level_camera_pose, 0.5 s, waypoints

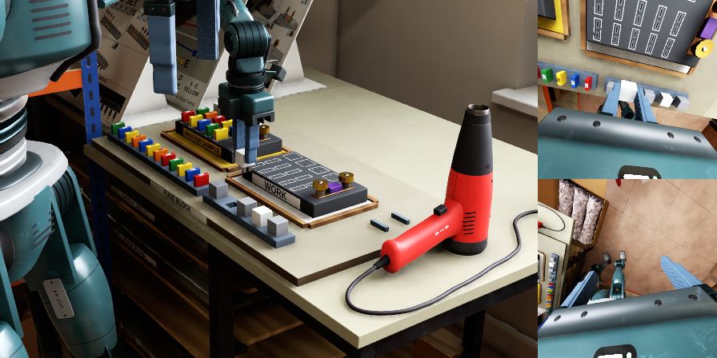R -76 242 844, 0 100 0, -26 0 -96, 110. L -37 595 1495, -1 100 1, 58 1 -82, 25. Base. Camera 1491, 0 40 92, 100 -1 0
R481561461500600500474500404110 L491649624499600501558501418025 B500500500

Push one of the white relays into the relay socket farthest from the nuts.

L510648655499600500558501419000
